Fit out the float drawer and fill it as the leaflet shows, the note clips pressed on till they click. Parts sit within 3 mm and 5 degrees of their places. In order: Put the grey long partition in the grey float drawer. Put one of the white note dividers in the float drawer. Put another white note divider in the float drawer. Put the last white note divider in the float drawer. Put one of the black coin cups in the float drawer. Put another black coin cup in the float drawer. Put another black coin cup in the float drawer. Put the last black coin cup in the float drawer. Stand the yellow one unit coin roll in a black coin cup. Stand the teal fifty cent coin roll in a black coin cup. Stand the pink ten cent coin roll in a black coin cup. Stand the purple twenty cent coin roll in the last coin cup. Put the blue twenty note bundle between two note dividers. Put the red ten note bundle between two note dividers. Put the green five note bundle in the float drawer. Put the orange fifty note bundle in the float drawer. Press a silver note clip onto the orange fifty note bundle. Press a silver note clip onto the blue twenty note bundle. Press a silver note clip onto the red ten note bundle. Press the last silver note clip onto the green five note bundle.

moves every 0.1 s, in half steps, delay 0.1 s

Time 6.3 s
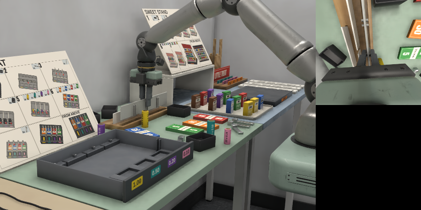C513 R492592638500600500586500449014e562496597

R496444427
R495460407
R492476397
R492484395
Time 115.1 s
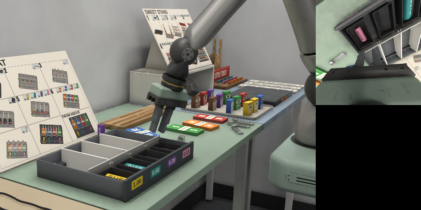C513 R501589541471596500423477441022e583470549

R475496521476526501500
R474498519477526502500
R472498520477526502500
R472498520476526501500
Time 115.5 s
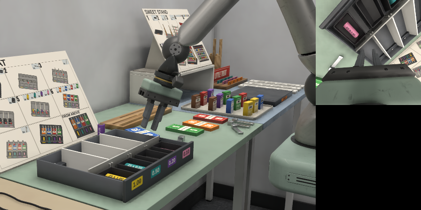C513 R495588546469594488413467463022e580471556

R473498522476526501500
R475498521478524500500
R474498519478524500500
R472500520476526501500
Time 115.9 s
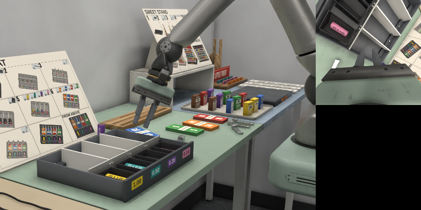C513 R489587550466591478408463487022e577473563

R473498522477526502513
R473500522477526502500
R472498520476526501500
R472498520476526501500
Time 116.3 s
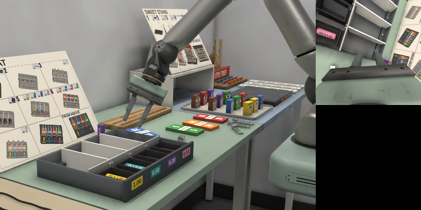C513 R482587555460586469409462513035e574476571

R473498522476526501500
R471500523476526501500
R471500523477526502500
R473498522479526502500
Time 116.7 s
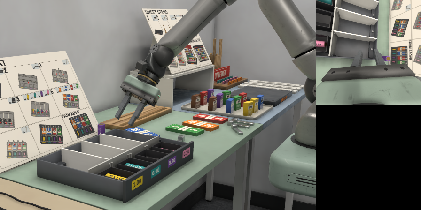C513 R476587560453580463414467538035e572480579

R473498522478526500500
R471498523476526501500
R471500523476526501500
R471500523477526502500
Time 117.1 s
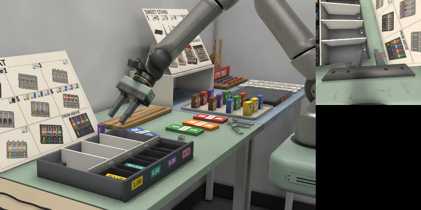C513 R470587565444573460424476561035e571484586

R471498523477526502500
R472498525476526501500
R473500522478526500500
R474502524479524502500
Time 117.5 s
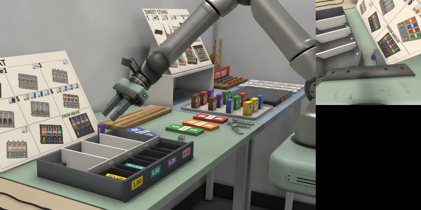C513 R463587570436565459438488578035e570489594

R476500520480522501500
R483502515485516501500
R489502510492510502500
R495502507496506500500
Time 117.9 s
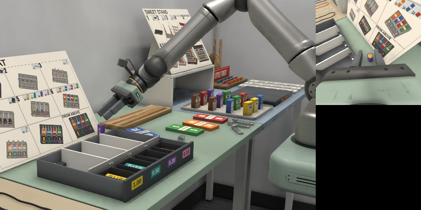C513 R459587574430559461451499587035e569494601

hold
hold
hold
R500516500e495510509
R500534500e490524520
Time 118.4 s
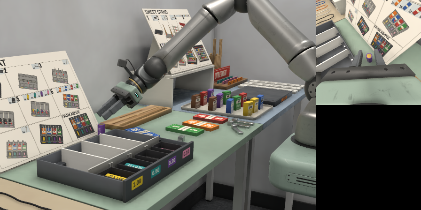C513 R458587575429559461452500588035e569494602

R501542502e490534529
R500544500e492540533
R500538500e493536528
R500528500e494528521
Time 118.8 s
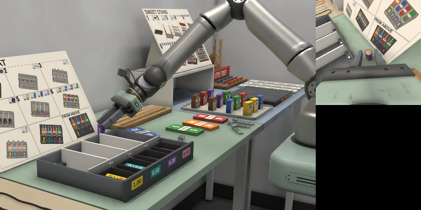C513 R458596575429559461452500588035e567501608

R500518500e497516512
R500510500e499510507
R500502500e499504503
hold
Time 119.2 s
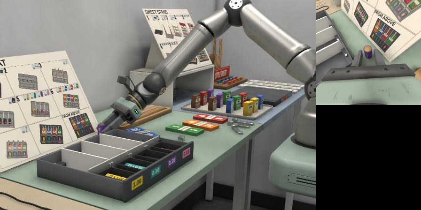C513 R458600575429559461452500588035e566506611

hold
R500500500501500502465
hold
hold
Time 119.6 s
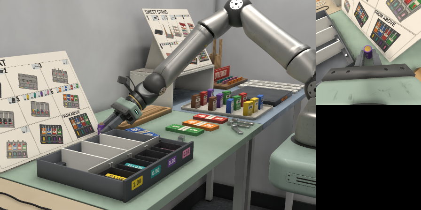C513 R458600575429559461452499588022e567506612

hold
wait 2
R500492500
R500480500500498500500
R503468496509490500500
